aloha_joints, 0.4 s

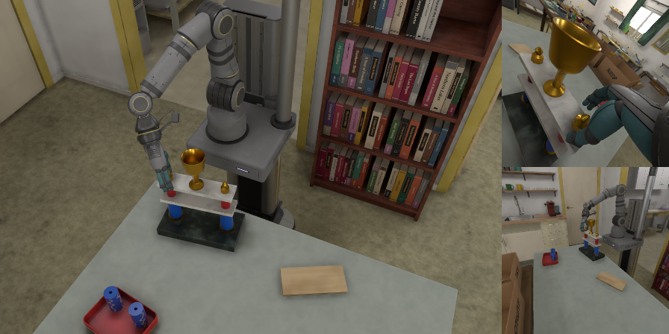R joints 1 -2 -17 122 46 52 -72, 419 5 1009, -11 18 -98, 85 53 0, 54, tips 13 6 104, 17 73 105, 3 73 105. Torso joints 530. Base. Camera 1100 560 1954, -63 -28 -73, -41 91 0
[0.011, -0.034, -0.298, 2.121, 0.795, 0.909, -1.260, 0.67, 0.013, 0.006, 0.104, 0.017, 0.073, 0.105, 0.003, 0.073, 0.105, 0.530, 0.000, 0.000, 0.000]

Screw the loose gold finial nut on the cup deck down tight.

[-0.001, -0.068, -0.289, 2.134, 0.738, 0.910, -1.488, 0.47, 0.013, 0.014, 0.104, 0.018, 0.063, 0.105, 0.003, 0.065, 0.105, 0.530, 0.000, 0.000, 0.000]
